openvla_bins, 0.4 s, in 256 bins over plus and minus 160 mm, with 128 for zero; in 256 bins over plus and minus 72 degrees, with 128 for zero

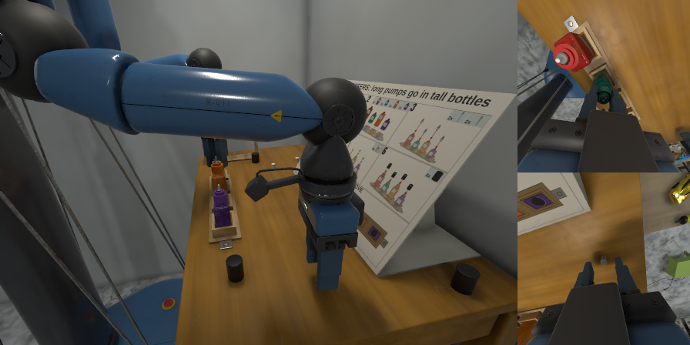R 92 139 363, 6 91 40, 8 39 -91, 41. L -106 -26 628, 6 91 40, 86 16 -49, 25. Base. Camera 315, -5 -92 -40

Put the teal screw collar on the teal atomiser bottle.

128 128 128 128 128 128 111 128 129 128 133 210 163 2 128 128 128
